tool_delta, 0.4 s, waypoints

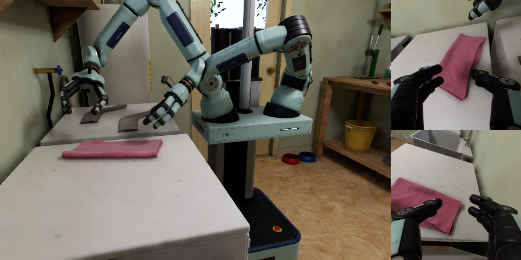R -393 200 868, 7 58 -81, -95 -22 -24, 59, tips 0 -42 177, 15 40 178, -15 40 178. L -160 254 895, -65 57 -50, -47 22 86, 59, tips 0 42 176, 15 -40 178, -15 -40 178. Camera 346, 0 31 95, 100 1 0

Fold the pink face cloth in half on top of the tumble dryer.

done
